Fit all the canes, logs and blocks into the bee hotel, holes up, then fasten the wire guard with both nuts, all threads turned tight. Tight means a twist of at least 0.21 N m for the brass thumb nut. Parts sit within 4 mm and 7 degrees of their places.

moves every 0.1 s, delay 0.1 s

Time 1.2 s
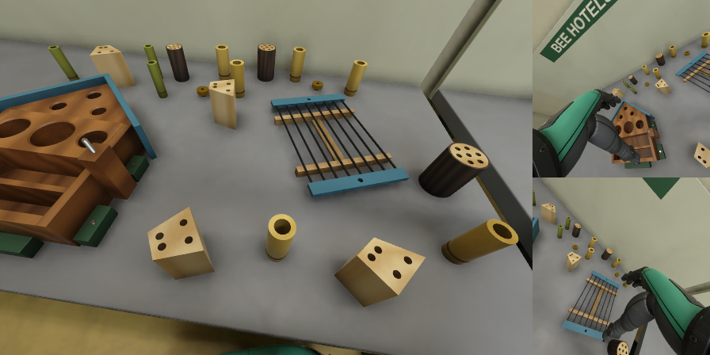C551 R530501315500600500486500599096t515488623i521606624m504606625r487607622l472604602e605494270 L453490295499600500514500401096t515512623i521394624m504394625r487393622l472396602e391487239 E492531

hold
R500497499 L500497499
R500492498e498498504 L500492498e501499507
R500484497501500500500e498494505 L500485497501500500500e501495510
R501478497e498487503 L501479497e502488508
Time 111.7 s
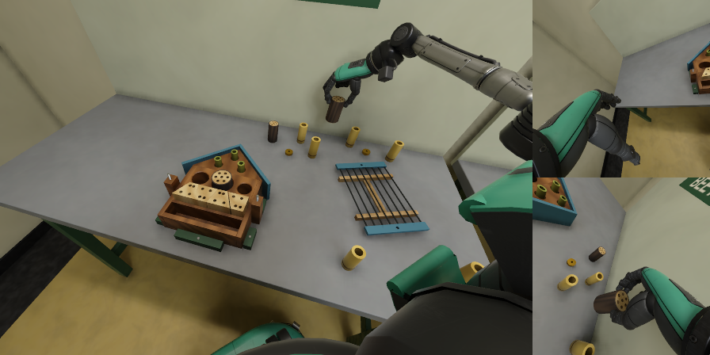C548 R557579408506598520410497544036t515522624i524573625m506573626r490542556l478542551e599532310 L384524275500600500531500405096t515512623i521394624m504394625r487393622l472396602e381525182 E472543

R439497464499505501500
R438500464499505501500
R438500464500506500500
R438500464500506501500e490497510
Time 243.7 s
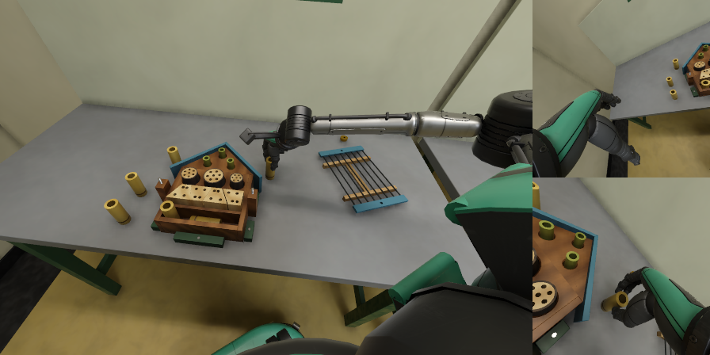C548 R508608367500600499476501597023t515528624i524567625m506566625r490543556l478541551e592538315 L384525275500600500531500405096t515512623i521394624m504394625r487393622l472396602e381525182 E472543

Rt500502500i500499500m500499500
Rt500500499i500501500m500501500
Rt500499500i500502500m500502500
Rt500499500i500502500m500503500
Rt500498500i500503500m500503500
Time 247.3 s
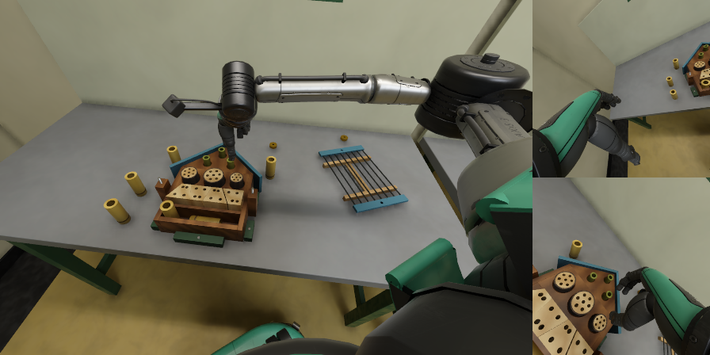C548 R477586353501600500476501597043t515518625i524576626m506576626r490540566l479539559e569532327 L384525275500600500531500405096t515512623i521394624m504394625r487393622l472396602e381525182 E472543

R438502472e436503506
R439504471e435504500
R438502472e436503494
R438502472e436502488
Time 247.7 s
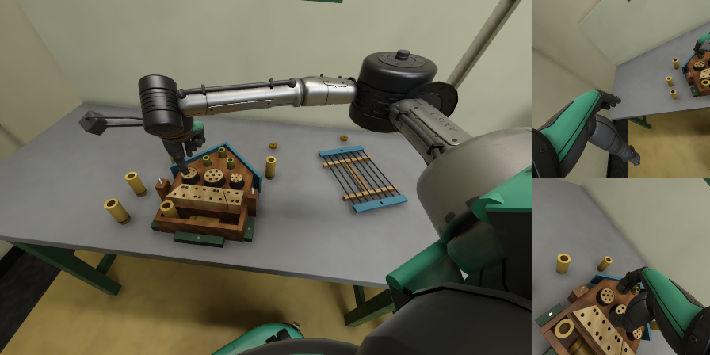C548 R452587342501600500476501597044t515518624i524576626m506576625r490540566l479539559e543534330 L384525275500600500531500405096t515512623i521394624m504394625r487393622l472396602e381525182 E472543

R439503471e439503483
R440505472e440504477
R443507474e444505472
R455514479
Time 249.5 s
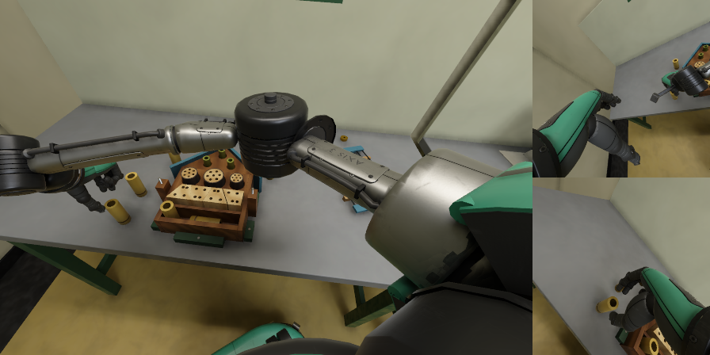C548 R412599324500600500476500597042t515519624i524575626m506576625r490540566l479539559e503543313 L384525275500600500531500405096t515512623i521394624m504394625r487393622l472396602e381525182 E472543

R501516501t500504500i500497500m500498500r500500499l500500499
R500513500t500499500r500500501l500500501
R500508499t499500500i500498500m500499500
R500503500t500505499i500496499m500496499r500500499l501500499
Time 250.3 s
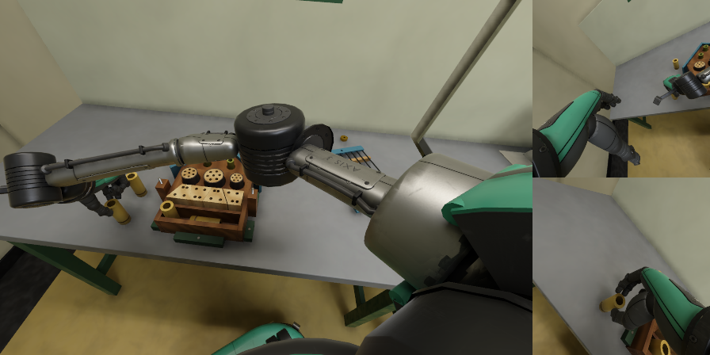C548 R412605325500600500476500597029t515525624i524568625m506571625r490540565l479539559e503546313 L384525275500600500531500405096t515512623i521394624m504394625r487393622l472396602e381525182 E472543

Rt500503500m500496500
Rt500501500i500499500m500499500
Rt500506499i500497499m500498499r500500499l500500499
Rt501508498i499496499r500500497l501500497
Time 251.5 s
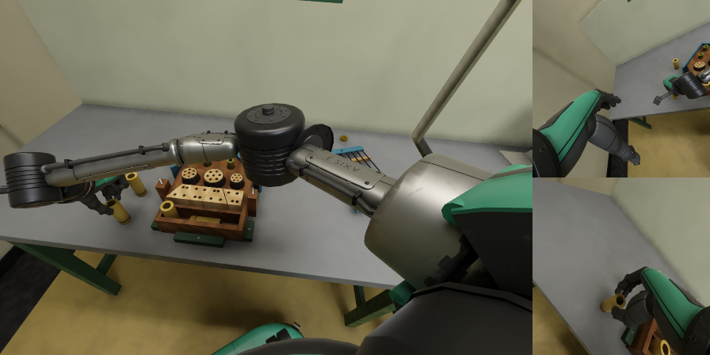C548 R412605325500600500476500597023t515528624i524566625m506567625r490540559l479540553e503546313 L384525275500600500531500405096t515512623i521394624m504394625r487393622l472396602e381525182 E472543

Rt501507498m500497499
R500499500t500505499i500496499l500501499
R500494500m500498500r499502500
R500485500l500500501
R501470500t501506499
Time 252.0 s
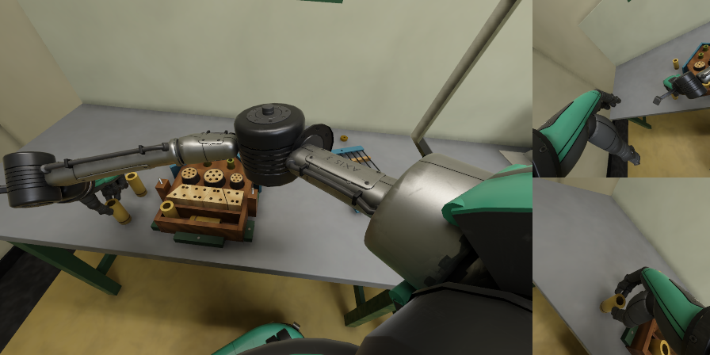C548 R412605325500600500476500597024t515527624i524565625m506567625r490541557l478541552e503546313 L384525275500600500531500405096t515512623i521394624m504394625r487393622l472396602e381525182 E472543

R502457500t501505499i499497499m500498499r500500501e502479506
R505445499l501500501e505472508
R512442498r500499501
R532454497l501499501
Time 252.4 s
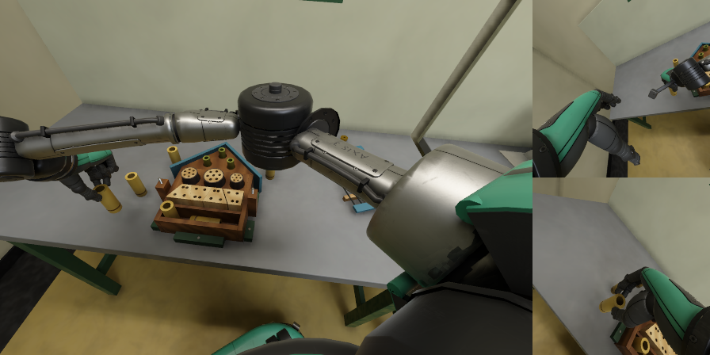C548 R413589325500600500476500597024t515527624i524565625m506567625r490542558l478541553e504538315 L384525275500600500531500405096t515512623i521394624m504394625r487393622l472396602e381525182 E472543

R552472496t501507498i499496499
R565488496t501508498m500497499r500500499e555499528
R568497495i499495499r500501498l500501499e557502523
R567502495t501509498m500496499e557504518
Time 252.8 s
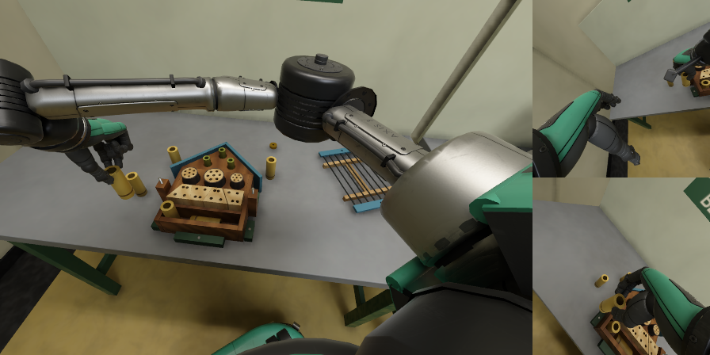C548 R431575323500600501476499597024t515528624i524565625m506567625r490541559l479540554e519534324 L384525275500600500531500405096t515512623i521394624m504394625r487393622l472396602e381525182 E472543

R563505494t501510498i499494499r500501498l500501498e556505513
R552512495e548507508
R539516497t501509498
R523516498t501508499i500495499m500497499r500501499
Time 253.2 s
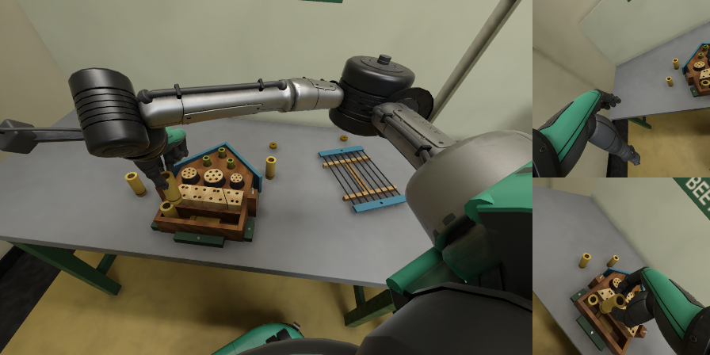C548 R456577321499600501476499597023t515528624i523565626m506567625r490543557l478541552e541536330 L384525275500600500531500405096t515512623i521394624m504394625r487393622l472396602e381525182 E472543

R510512499t501506499i500496499
R502508500t501505499i500497499m500498499r500500501
R500505500t501504499m500499499r500499502l500500501
Rt500503499i499498499r500499503l501499503
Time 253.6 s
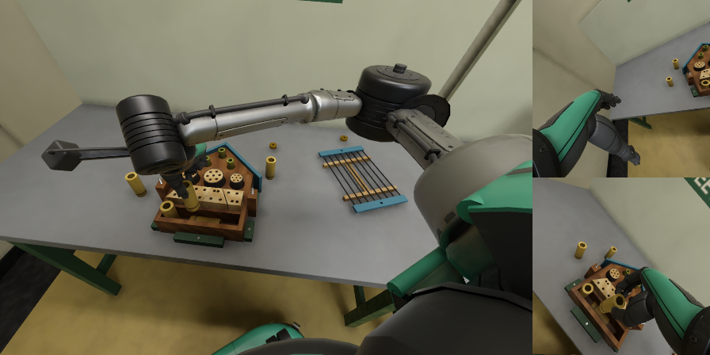C548 R462582321500600500476500597024t515527625i524565626m506567625r490543556l478541551e547538330 L384525275500600500531500405096t515512623i521394624m504394625r487393622l472396602e381525182 E472543

R501501500r500499503
Rt501505499i499497499l501499502
Rt501508498i499495499m500497499
Rt501511498i499494499m500496499r500500498l500501499
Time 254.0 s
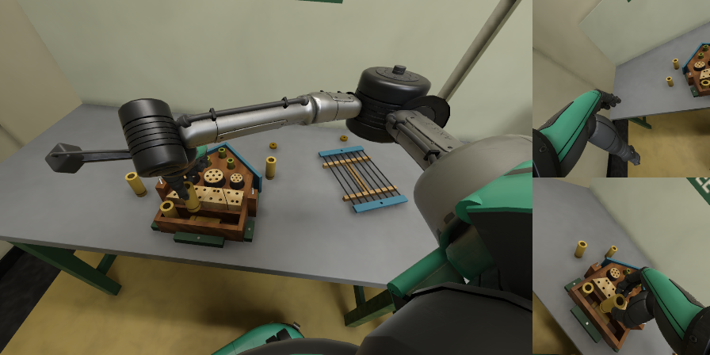C548 R462583321500600500476500597024t515527624i524565625m506567625r490542560l479540554e547539330 L384525275500600500531500405096t515512623i521394624m504394625r487393622l472396602e381525182 E472543

Rt501511497l500501498
R500500500500500501500r500501497
R501501500t501509498l500501498
R501503501499500502500t501507498i500495498m500497499r499501498
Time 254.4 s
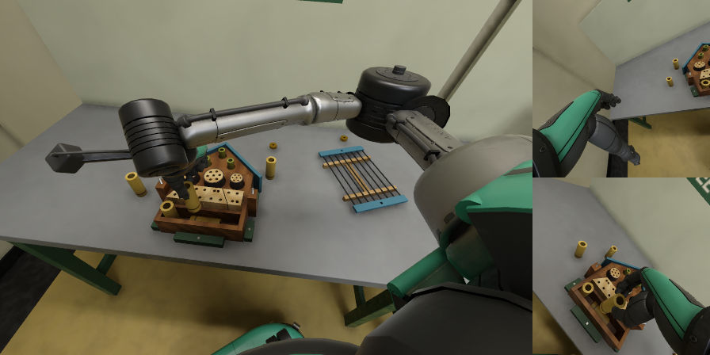C548 R462583321500600500476500597023t515528624i524565626m506567625r490542558l479541553e547539330 L384525275500600500531500405096t515512623i521394624m504394625r487393622l472396602e381525182 E472543

R501507501
R500510501t501506499
R498511500t501508498i499495499
R497511500t501511498i499494499m500495499
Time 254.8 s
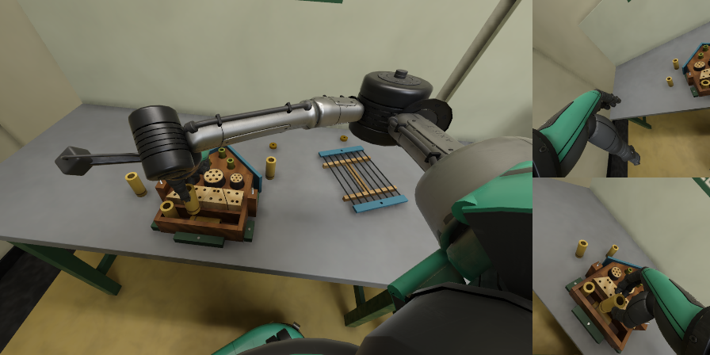C548 R462585321498600499476501597023t515527624i524565625m506567625r489543556l478542551e548540330 L384525275500600500531500405096t515512623i521394624m504394625r487393622l472396602e381525182 E472543

R497508500
R498505500
Rt501509498m499496499
Rt501504499i499497499m500499499
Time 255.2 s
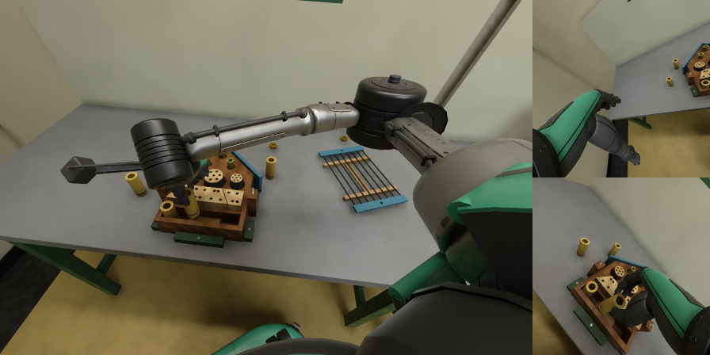C548 R461589321498600499476501597023t515528624i524565625m507566625r489543556l478542551e547542329 L384525275500600500531500405096t515512623i521394624m504394625r487393622l472396602e381525182 E472543

Rr500499501l501499501
Rr500499503l501499502
Rm500499500l501499503
hold
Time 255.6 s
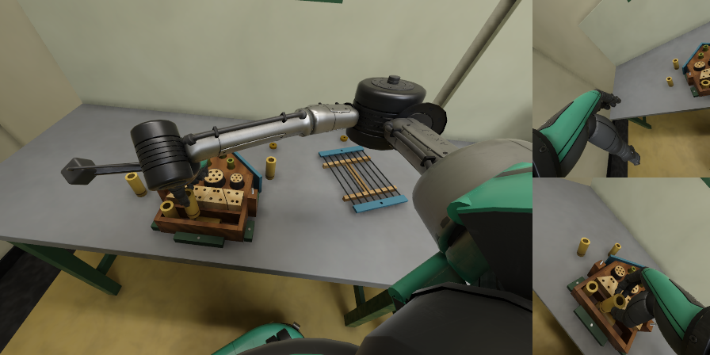C548 R461589321498600499476501597024t515527624i524565625m507567625r490542558l479541552e547542329 L384525275500600500531500405096t515512623i521394624m504394625r487393622l472396602e381525182 E472543

R500500501t500506499m500498500
R500501501
R500503501l500500499
R500506500
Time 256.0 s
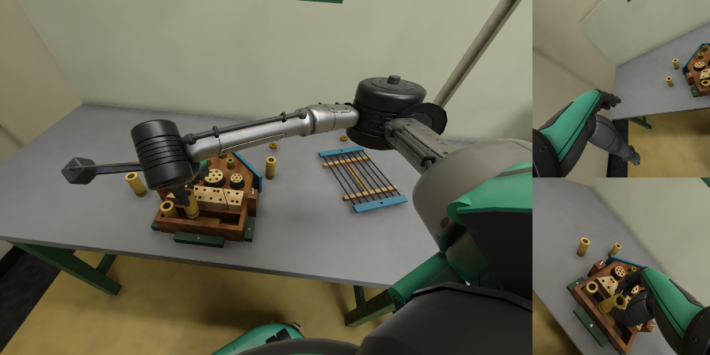C548 R461589321498600499476501597024t515527624i524565625m506567625r490542560l479541554e547542329 L384525275500600500531500405096t515512623i521394624m504394625r487393622l472396602e381525182 E472543

R500508500
R500508500t501504499l501500500
R500507500l501500501
Rr500500501
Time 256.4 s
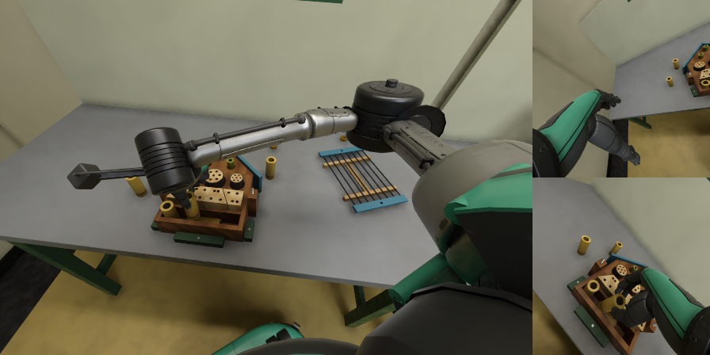C548 R461592321498600499476501597024t515527624i524565625m507567625r490542559l478541553e548543329 L384525275500600500531500405096t515512623i521394624m504394625r487393622l472396602e381525182 E472543

Rm500499499
hold
Rt501505499
Rt501506498m500498499r500500499
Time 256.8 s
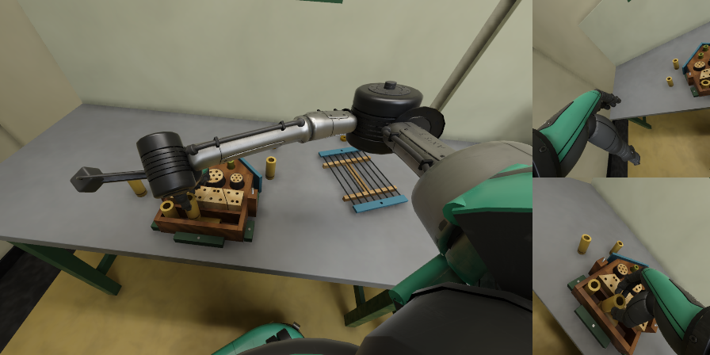C548 R461593321498600499476501597024t515527624i524565625m506567625r490542560l479541554e548544329 L384525275500600500531500405096t515512623i521394624m504394625r487393622l472396602e381525182 E472543

R501500500t501507498i499496499m500497499l500500499
R501501500t501508498i499495499r500500498l500501498
R501505499t501511498i499494499m500496499r500501497e499498500
R501509499500500499500t501512498m500495499l500501498
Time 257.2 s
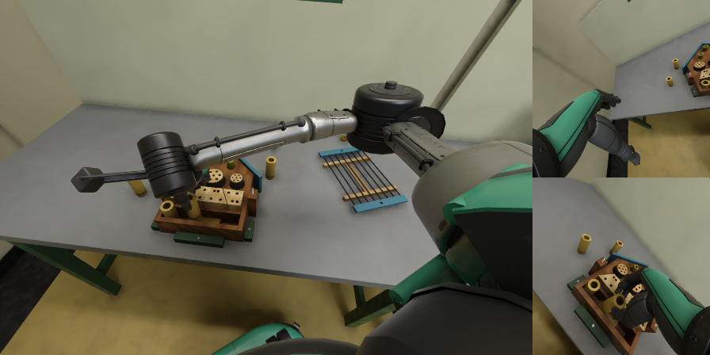C548 R461593321498600499476501597024t515527624i524565625m506567625r490542559l478541553e548544329 L384525275500600500531500405096t515512623i521394624m504394625r487393622l472396602e381525182 E472543

R500514499i499493498r500501498
R500516500t501509498i499494498m499496499
R500512500t500507498i499496499m500497499
Rt500506499i500498500m500497499
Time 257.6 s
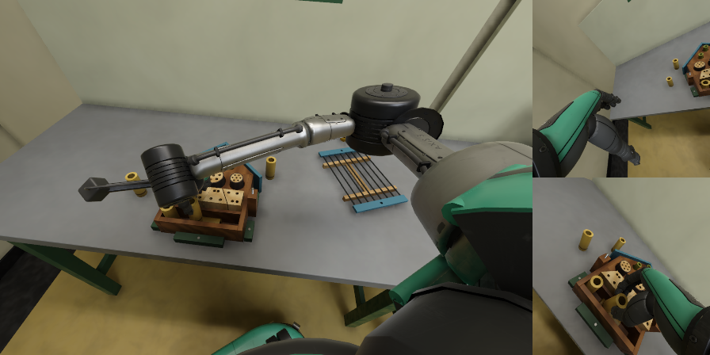C548 R461598321499600499476501597022t516528624i524564625m506567625r490543557l478542552e547545329 L384525275500600500531500405096t515512623i521394624m504394625r487393622l472396602e381525182 E472543

Rt499503499i500501500m500497499r500500501
Rt499502500m500497499r500499501l501499501
Rt499501500r500499502l501499502
Rr500499502l501499502
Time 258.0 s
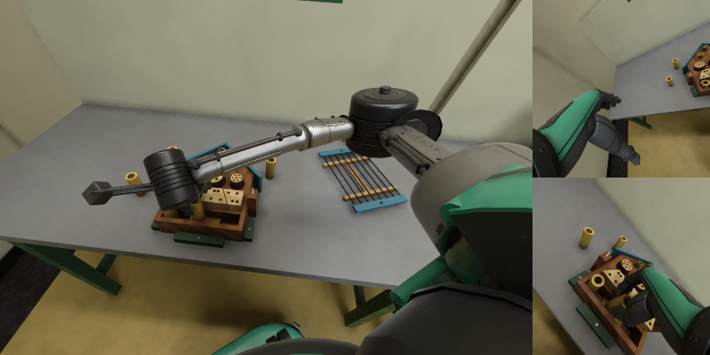C548 R461600321499600499476501597021t516529624i523562625m506568625r490543557l478541552e547546329 L384525275500600500531500405096t515512623i521394624m504394625r487393622l472396602e381525182 E472543

R500499500r500499502l500499502
R500494500t499503499
R500488500
R501480500
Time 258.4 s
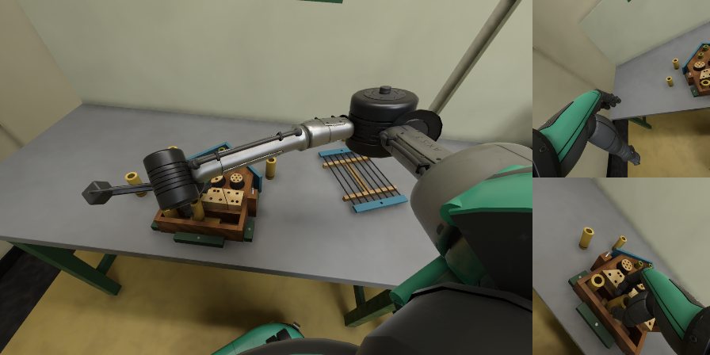C548 R461599321499600499476501597022t516528625i523562624m506567625r490541560l478540554e547546329 L384525275500600500531500405096t515512623i521394624m504394625r487393622l472396602e381525182 E472543

R501477500t499504499m500497499r500500501
R500480500t499505499i500499500m500496499r500501500
R500488500r500501499l501501499
R500494500t500505499r500501498
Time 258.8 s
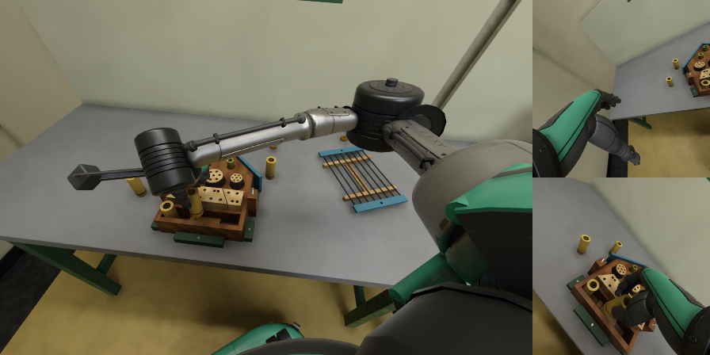C548 R461591321499600499476501597021t515528624i523562624m506567625r490541560l478540554e547543329 L384525275500600500531500405096t515512623i521394624m504394625r487393622l472396602e381525182 E472543

R500497500
R500498500t500504499
Rt500503499m500497499
Ri500501500r500499501
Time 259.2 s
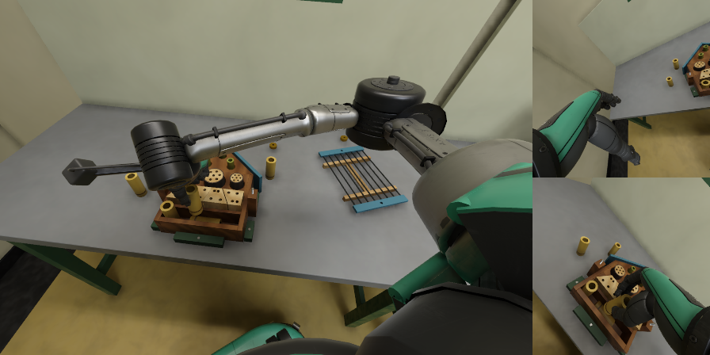C548 R461589321499600499476501597021t515529624i523562624m507568625r490542559l479541553e547542329 L384525275500600500531500405096t515512623i521394624m504394625r487393622l472396602e381525182 E472543

Rl500500501
Rm500496499
Rt500505499i500499500
R500498499t500506499i500498500m499495498r500501499l500500499
R500491499r500501498
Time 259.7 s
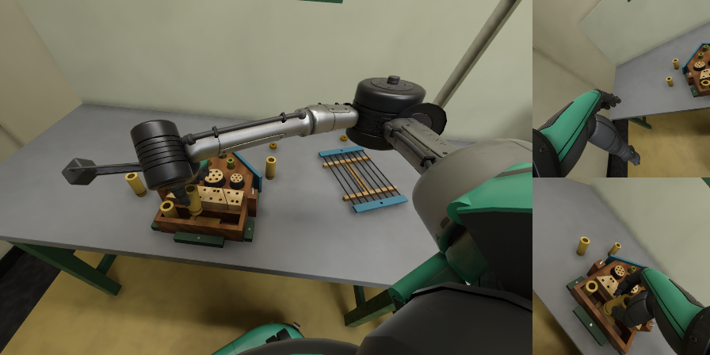C548 R461589321499600499476501597021t515528624i523562624m507567625r490541560l478541554e547542329 L384525275500600500531500405096t515512623i521394624m504394625r487393622l472396602e381525182 E472543

R497481500t500505499l500500498e496489501
R484471501501498500500t500504499m500496499e484484501
R468466501501495500500t499503499i500501500m500497499l501500500e472483500
R449475501501492500500i500502500r500500501l501500501e458487496
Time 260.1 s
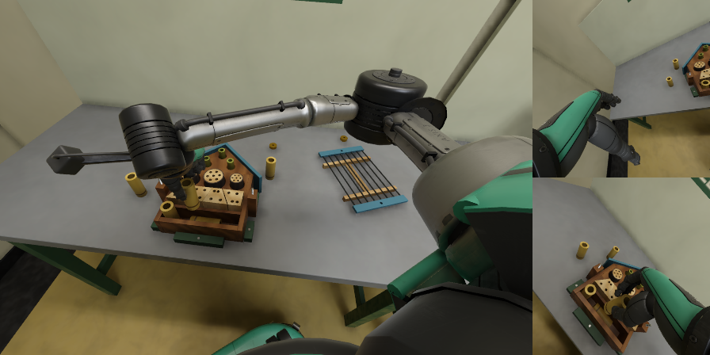C548 R459583321499600500475500597020t516529624i523560624m506567625r490542558l478541552e545539330 L384525275500600500531500405096t515512623i521394624m504394625r487393622l472396602e381525182 E472543

R436487502502490500500t499502500r500499502l501500502e451491492
R431496503502489500500e447494487
R430501503502488500500t500504499i500499500m500496499e448497483
R432509503503487500500t500505499i500499500e451501479
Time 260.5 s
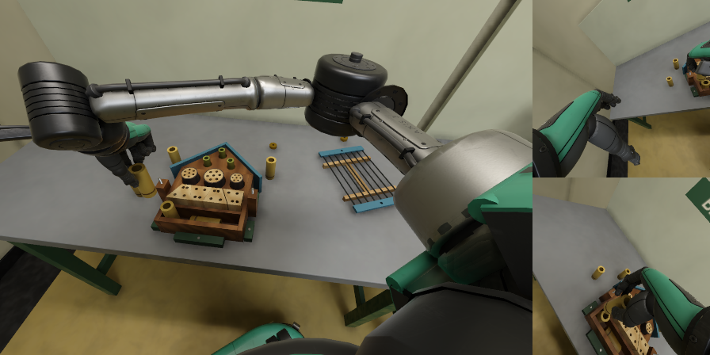C548 R435576322500600501463499593022t515528624i523562624m506567625r490541559l479541554e526534327 L384525275500600500531500405096t515512623i521394624m504394625r487393622l472396602e381525182 E472543

R439521502503488500500e457507477
R460540501502490501500t500503499m500497499e474517484
R482556501502492501500i500501500e492525492
R497558502t499502499e501526497
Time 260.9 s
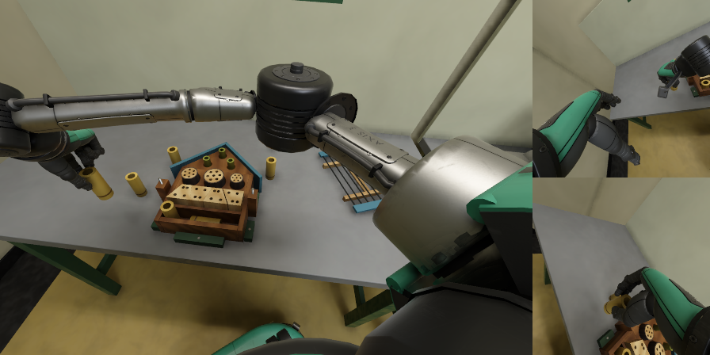C547 R412584323501600504448497585021t515529624i523561624m506567625r490541560l479541554e509536318 L384525275500600500531500405096t515512623i521394624m504394625r487393622l472396602e381525182 E472543

R501548501501498501500r500500501l500499501
R501533500t500505499i500499500m500496498
R500519499t500508499i500498500m500495499r499501499l500500499
R500509500t500509498m500494498r499501497l500501498
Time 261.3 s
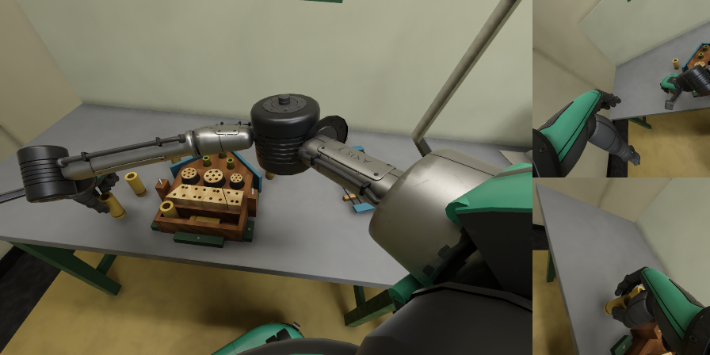C548 R410603323500600505444496583022t515528624i523562624m506567625r490541560l479540555e508545316 L384525275500600500531500405096t515512623i521394624m504394625r487393622l472396602e381525182 E472543

R501505500
Rt500505499m500495498r500501498l500501498
Rt499502500i500501500m500496499
Rt499501500r500500501l501500501
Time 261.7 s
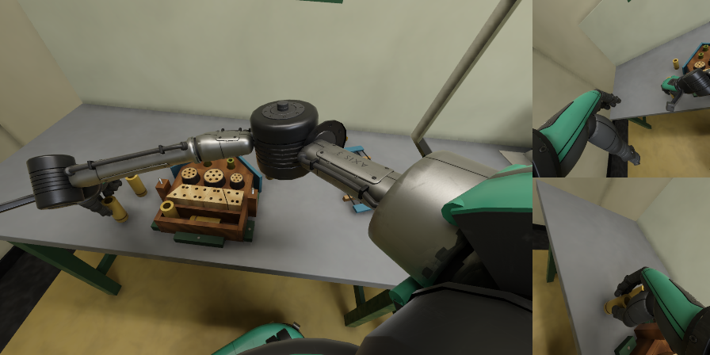C548 R410606323500600505444496583019t515530624i523560624m506568625r490542558l478541553e508547316 L384525275500600500531500405096t515512623i521394624m504394625r487393622l472396602e381525182 E472543

Ri500502501m500497500r500499502l501499502
Rt500502500r500499503l501499503
Rm500498499r500499503l500499503
R500500500t500501500i500501500r500499503
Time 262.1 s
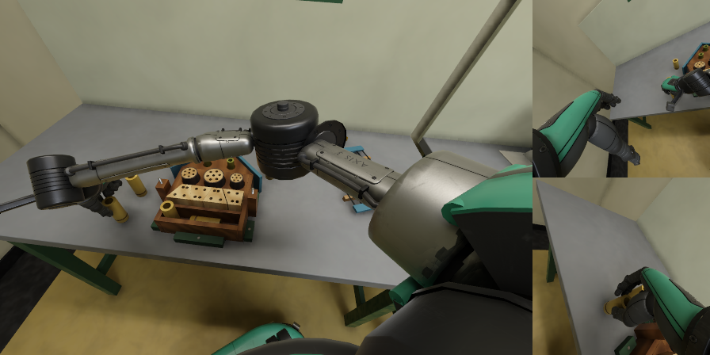C548 R410606323500600505444496583022t515528625i523562625m506567626r490542559l479540554e508547316 L384525275500600500531500405096t515512623i521394624m504394625r487393622l472396602e381525182 E472543

R500503500500500499500r500499503l500499502
R500505500499500499500m500499500l501500502
R500506500499500499500r500500502
R500505500
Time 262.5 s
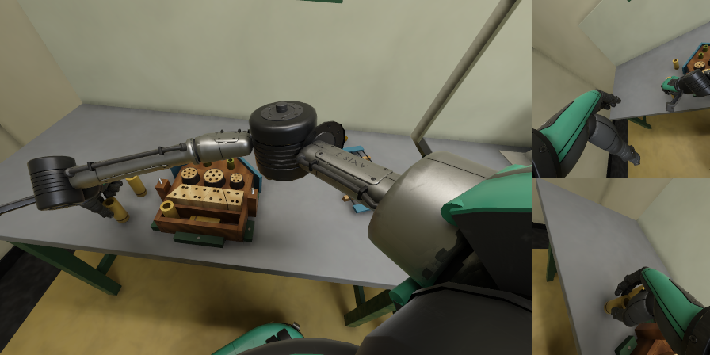C548 R410607323501600505444497583023t515527625i523563625m506567625r490540563l478539557e508547316 L384525275500600500531500405096t515512623i521394624m504394625r487393622l472396602e381525182 E472543

R501503500500500499500l500500501
R501501500
R500500500
hold
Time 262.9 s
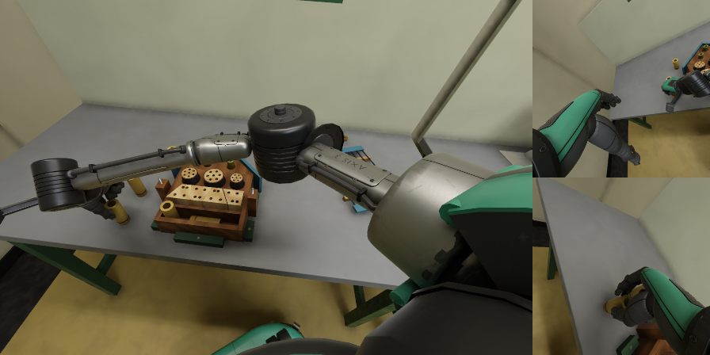C548 R411609323502600504444498583023t515527625i523563625m506568626r490541564l479540558e507548315 L384525275500600500531500405096t515512623i521394624m504394625r487393622l472396602e381525182 E472543

hold
Rr500500501
hold
Rt500501500m500499500r500499500
Rt500499500m500501500r500500499
Rt500498500i500502500m500502500
Rt500497500i500503500m500502500
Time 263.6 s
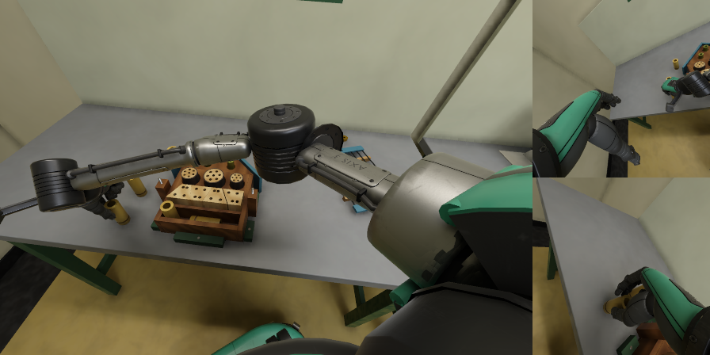C548 R410609323502600504444498583024t515527625i523563625m506568626r490540564l479540558e507548315 L384525275500600500531500405096t515512623i521394624m504394625r487393622l472396602e381525182 E472543

Rt500497500i500504500m500503500
Rt500493500i500509500m500507500r500500501
Rt500489499i500514500m500512499l500500501
Rm500509499
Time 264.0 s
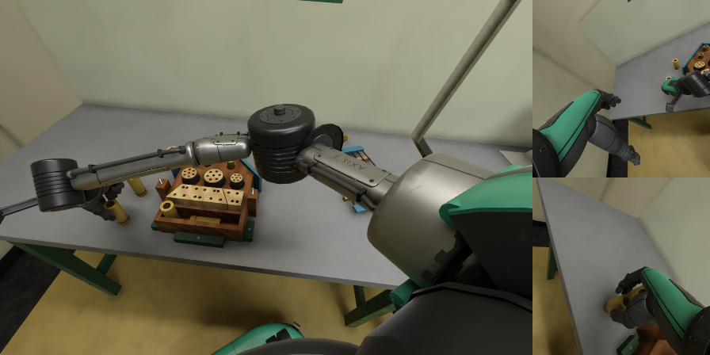C548 R410609323502600504444498583036t515521625i523571625m506574626r490541565l479540558e507548315 L384525275500600500531500405096t515512623i521394624m504394625r487393622l472396602e381525182 E472543

Rm500504500r500500501
hold
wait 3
R500492500
R500483499
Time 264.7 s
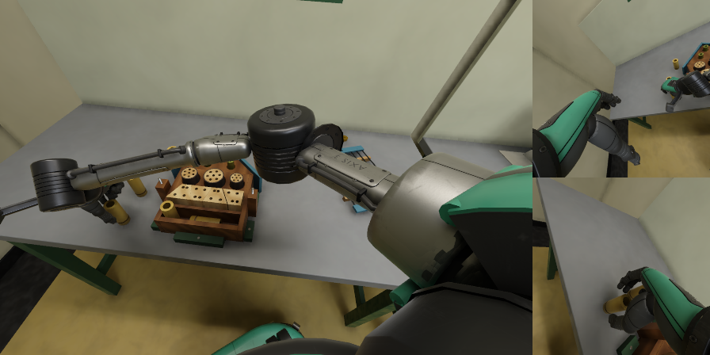C548 R410609323502600504444498583051t515514624i523580625m506580626r490541566l478540559e507548315 L384525275500600500531500405096t515512623i521394624m504394625r487393622l472396602e381525182 E472543

R500469499e500484504
R500459499499500501500e502479506
R500455499497500501500
R501461500496500501500
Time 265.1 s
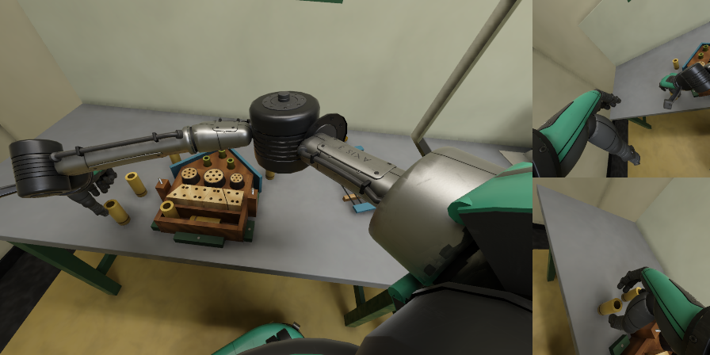C548 R410598323501600504445497583051t515514624i523580625m506580626r490541566l478540559e508542317 L384525275500600500531500405096t515512623i521394624m504394625r487393622l472396602e381525182 E472543

R500472500
R500483500499500501500
R500492500
hold
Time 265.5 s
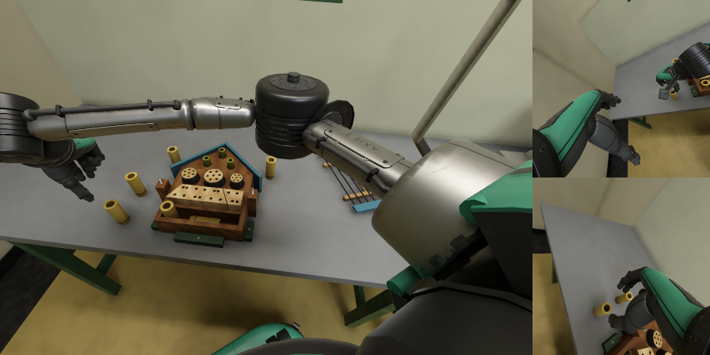C548 R410585323500600500444500583051t515514624i523580625m506580626r490541566l478540559e509538318 L384525275500600500531500405096t515512623i521394624m504394625r487393622l472396602e381525182 E472543

hold
R503506502499503500500t500503501i500497500m500497500
R505513503499507500500t500503500i500499500m500498499
R506522504500511499500t501508500i500497500m500496499r500500499l501500499
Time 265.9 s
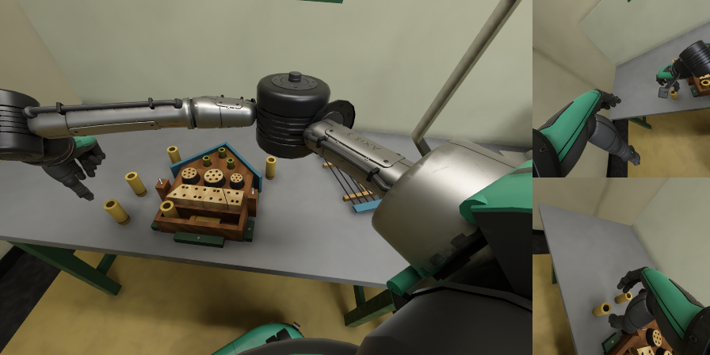C548 R411586323500600499447500585049t515515624i523579625m506579626r490541566l478540559e509538319 L384525275500600500531500405096t515512623i521394624m504394625r487393622l472396602e381525182 E472543

R505527503500513499500t500501500i501500500m500499500r500499500l501499500
R503523502500509500500t500504500i500497500m500498500r500500499
R501515500t500498500i500498500r500500501l500500501e498504498
R501507500m500499500
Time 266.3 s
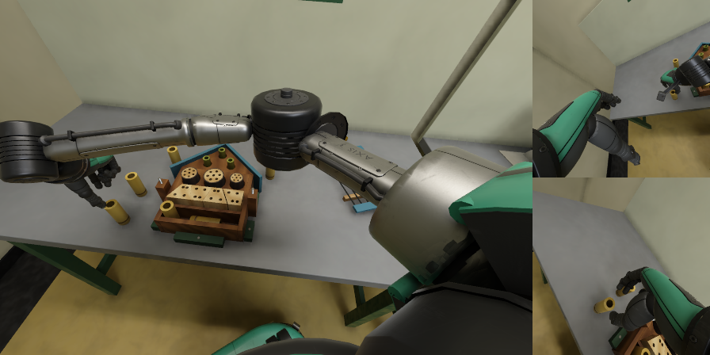C548 R413596324500600499459500591042t515519624i524577625m506576625r490540565l479539559e508543317 L384525275500600500531500405096t515512623i521394624m504394625r487393622l472396602e381525182 E472543

R501503500500500500500
R501502500t500499500
hold
hold
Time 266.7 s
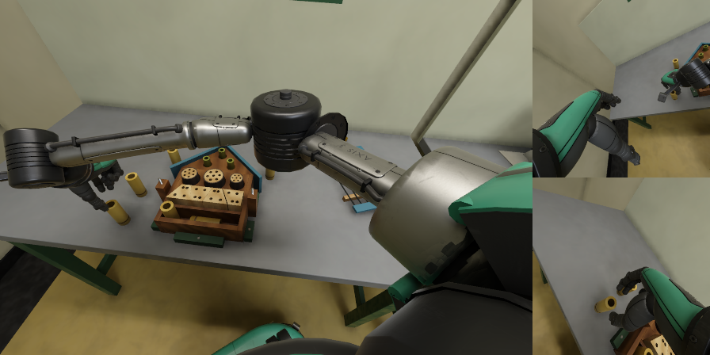C548 R413597324500600499459501591043t515517624i524576625m506576625r490540566l479539560e508543317 L384525275500600500531500405096t515512623i521394624m504394625r487393622l472396602e381525182 E472543

hold
R499505500t500503500i500499500m500499500
R498511499t500507499i500497499m500497499r500500498l500500498
R498516499t500504500i500496500m500497500r499500500l500500499
R499517500501501500500t500503500i500498500r500500499
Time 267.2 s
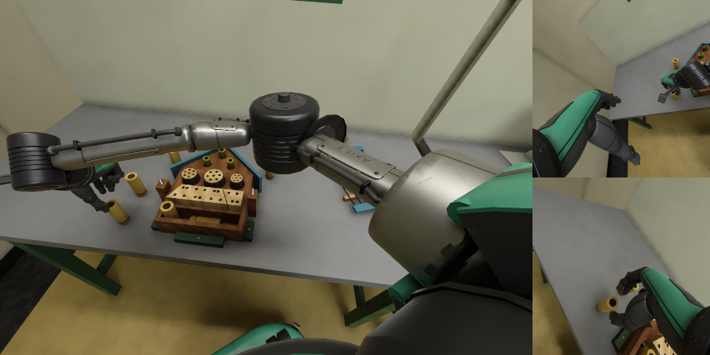C548 R412600324500600499459501591040t515520624i524575625m506575625r490540566l479539560e507544316 L384525275500600500531500405096t515512623i521394624m504394625r487393622l472396602e381525182 E472543

R500514500t500499501r500500501l500500501
R501509500t500501500
Rt500506499i500497500m500497500r500500499l500500499
Rt500501500i500501500m501500500r500500501l501500500
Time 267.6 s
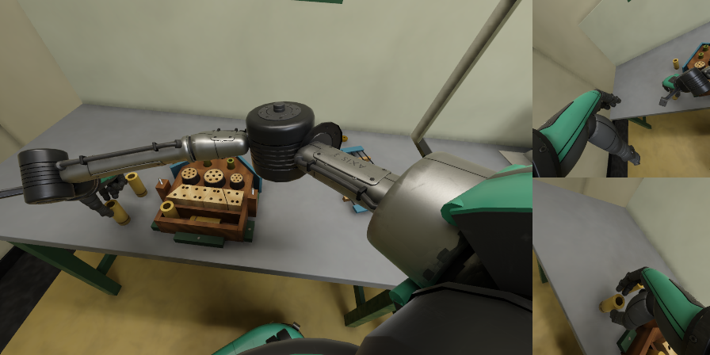C548 R412605324500600500460500592036t515522624i524573625m506573625r490540566l478539559e507547315 L384525275500600500531500405096t515512623i521394624m504394625r487393622l472396602e381525182 E472543

R500500499t500505499i500498499m500498499r500500499l501500499
Rt500500501i500498500m500498500r500500501l500500501
Rt500503500i500496500m500496500
Ri500497501m500497501
